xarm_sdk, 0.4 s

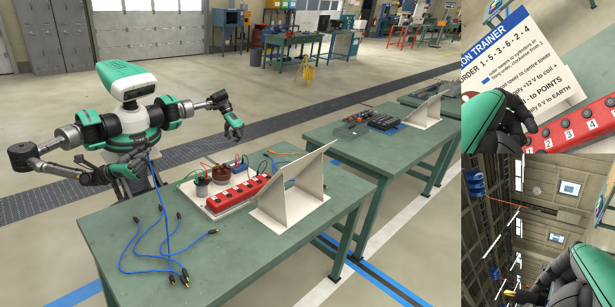R 585 -158 445, -3 87 49, 100 3 0, 3, tips 16 33 125, 16 58 126, 6 45 63, -10 43 56, -22 41 51. L 465 327 291, 0 -1 -100, -99 -14 0, 10, tips 18 -29 107, 17 -65 108, 6 -43 74, -10 -41 66, -21 -39 60. Base. Camera 1424 -497 917, -67 57 -48, 63 77 4
right.set_servo_cartesian([584.7, -158.2, 445.3, 0.3, -60.5, -88.7])
right.set_gripper_position(30)
right.move_thumb(15.9, 33.3, 124.6)
right.move_index(15.7, 58.4, 125.8)
right.move_middle(6.3, 45.0, 62.9)
right.move_ring(-9.8, 43.1, 56.3)
right.move_little(-22.2, 41.5, 50.7)
left.set_servo_cartesian([465.2, 326.5, 291.0, -179.8, -0.5, -81.7])
left.set_gripper_position(92)
left.move_thumb(17.7, -28.9, 106.7)
left.move_index(17.4, -65.1, 107.9)
left.move_middle(6.5, -43.5, 74.0)
left.move_ring(-9.9, -40.6, 66.3)
left.move_little(-21.4, -39.2, 59.7)
base.move(0.0, 0.0, 0.0)

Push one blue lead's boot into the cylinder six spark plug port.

right.set_servo_cartesian([621.4, -144.1, 536.0, 0.4, -48.9, -89.0])
right.set_gripper_position(0)
right.move_thumb(16.6, 49.5, 119.5)
right.move_index(18.7, 41.0, 119.1)
right.move_middle(6.3, 45.0, 62.8)
right.move_ring(-9.9, 43.2, 56.2)
right.move_little(-21.9, 41.5, 50.6)
left.set_servo_cartesian([465.1, 326.7, 290.7, -179.9, -0.6, -81.7])
left.set_gripper_position(94)
left.move_index(17.4, -64.8, 107.8)
left.move_middle(5.7, -43.6, 74.4)
left.move_ring(-9.9, -40.6, 66.5)
left.move_little(-21.2, -39.2, 59.7)
